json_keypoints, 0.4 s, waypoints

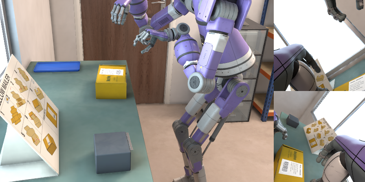R 443 -129 1117, 22 17 -96, 52 81 27, 40, tips 15 20 124, 21 75 126, 4 75 125, -12 75 121. L 377 28 1030, 69 14 -70, -71 -4 -71, 25, tips 15 -19 124, 15 -75 125, 7 -43 74, -10 -40 66. Base. Camera 690 1401 1480, -20 -88 -44, -98 21 2
{"right": {"points": [416.8, -149.5, 1232.4, 427.3, -153.0, 1109.1, 458.8, -104.4, 1125.1], "thumb": [15.0, 19.5, 124.3], "index": [20.7, 74.6, 125.7], "middle": [4.1, 74.7, 125.0], "ring": [-12.4, 74.6, 121.4]}, "left": {"points": [293.8, 10.6, 1114.8, 361.5, 26.9, 1014.5, 393.0, 28.7, 1046.0], "thumb": [15.1, -19.5, 124.2], "index": [14.8, -74.6, 125.1], "middle": [6.6, -43.5, 73.9], "ring": [-10.0, -40.4, 66.1]}, "base": [0.0, 0.0, 0.000]}

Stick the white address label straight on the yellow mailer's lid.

{"right": {"points": [419.1, -150.2, 1240.1, 428.0, -153.4, 1116.8, 459.8, -104.8, 1132.5], "thumb": [15.1, 19.8, 124.3], "index": [20.7, 74.1, 125.7], "middle": [4.1, 74.2, 125.0], "ring": [-12.3, 74.2, 121.4]}, "left": {"points": [294.5, 11.3, 1124.1, 361.0, 26.8, 1022.9, 392.8, 28.9, 1053.9], "thumb": [15.2, -19.5, 124.2], "index": [14.8, -74.3, 125.1], "middle": [6.6, -43.4, 73.1], "ring": [-10.0, -40.7, 65.4]}, "base": [0.1, -0.1, 0.000]}
